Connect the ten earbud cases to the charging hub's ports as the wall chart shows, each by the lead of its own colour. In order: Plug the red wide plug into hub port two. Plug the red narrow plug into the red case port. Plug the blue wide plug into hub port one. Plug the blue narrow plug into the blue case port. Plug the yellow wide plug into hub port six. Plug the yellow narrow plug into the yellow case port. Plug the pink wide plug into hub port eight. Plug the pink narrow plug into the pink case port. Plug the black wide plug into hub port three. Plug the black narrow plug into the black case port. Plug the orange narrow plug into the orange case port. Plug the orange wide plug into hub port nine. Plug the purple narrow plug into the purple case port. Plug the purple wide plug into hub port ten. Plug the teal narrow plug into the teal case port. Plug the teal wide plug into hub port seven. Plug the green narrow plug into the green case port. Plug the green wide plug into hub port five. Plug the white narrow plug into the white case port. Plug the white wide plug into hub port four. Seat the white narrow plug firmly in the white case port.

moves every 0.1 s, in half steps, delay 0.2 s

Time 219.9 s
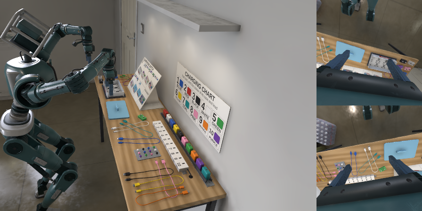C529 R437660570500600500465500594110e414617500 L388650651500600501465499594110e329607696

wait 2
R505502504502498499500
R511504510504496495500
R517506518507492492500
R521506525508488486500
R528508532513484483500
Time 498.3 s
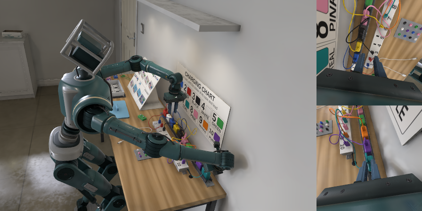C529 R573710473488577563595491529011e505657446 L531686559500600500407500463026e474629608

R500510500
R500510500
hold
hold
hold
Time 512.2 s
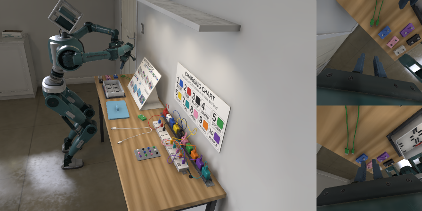C529 R429703773464593509471498404018e421647698 L409686808500600500435500424026e343630843

R495564559512542516500
R497560539509528511500
R501542518505514504500
R502520508
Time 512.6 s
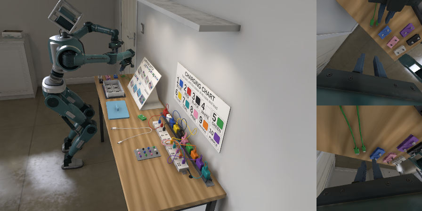C529 R427715786458586528444499417018e418658704 L409686808500600500435500424026e343630843

hold
hold
hold
hold
hold
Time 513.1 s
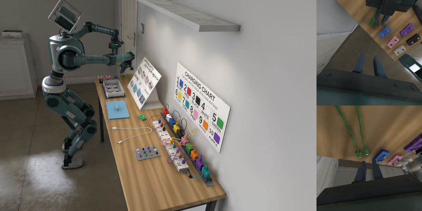C529 R428718787458586530442500419018e417660704 L409686808500600500435500424026e343630843

R502500499
hold
R502500499
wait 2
R509504495497502495494
R519510489494506490500
R527518482490508487500
R527524482489508485500
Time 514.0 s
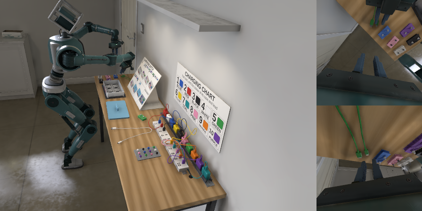C529 R429718786461587529441500419013e418659703 L409686808500600500435500424026e343630843

R521526488491504489500
R514526492493502492500
R505528497
R502526499499502498500
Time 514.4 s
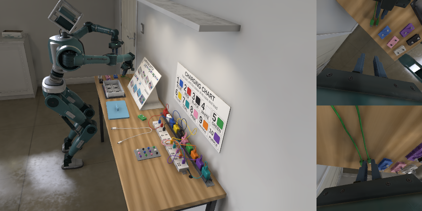C529 R434723783469592525438500422012e417659704 L409686808500600500435500424026e343630843

R500518500
R500512500
R500506500
hold
